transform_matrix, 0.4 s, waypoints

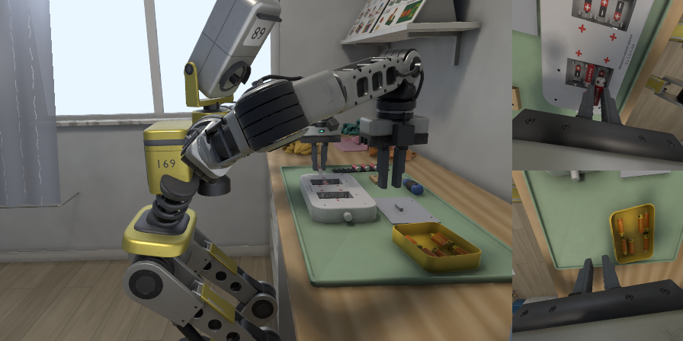R 398 -312 163, 0 0 -100, 99 13 0, 17. L 334 67 94, 0 0 -100, -100 0 0, 13. Base. Camera 136 -999 383, 1 96 -27, 100 -2 -2
right matrix: -0.131 0.991 -0.002 0.398 0.991 0.131 0.000 -0.312 0.001 -0.002 -1.000 0.163; gripper: 0.017
left matrix: -0.003 -1.000 0.002 0.334 -1.000 0.003 0.005 0.067 -0.005 -0.002 -1.000 0.094; gripper: 0.013
base: 0.000 0.000 0.000

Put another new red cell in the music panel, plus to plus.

right matrix: -0.135 0.991 -0.001 0.398 0.991 0.135 0.000 -0.311 0.000 -0.001 -1.000 0.162
left matrix: -0.005 -1.000 -0.001 0.328 -1.000 0.005 0.002 0.058 -0.002 0.001 -1.000 0.087; gripper: 0.000
base: 0.000 0.000 0.001
